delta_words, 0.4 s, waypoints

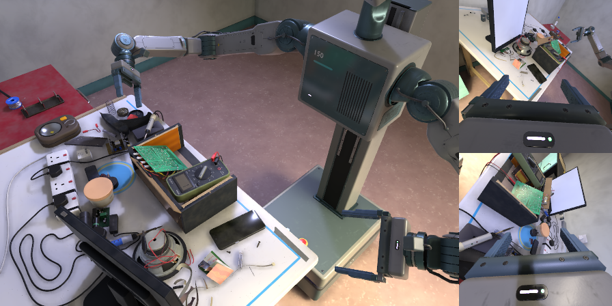R -351 727 973, 19 48 -86, -31 -80 -52, 103. L 240 665 384, -80 44 40, 24 -37 90, 110. Camera 928, -1 72 70, 100 1 0

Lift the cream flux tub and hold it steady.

R left 66 down 48 near 118 tipnear 2 cw 14 tipright 28 L left 140 up 27 near 1 tipnear 7 cw 5 tipleft 20
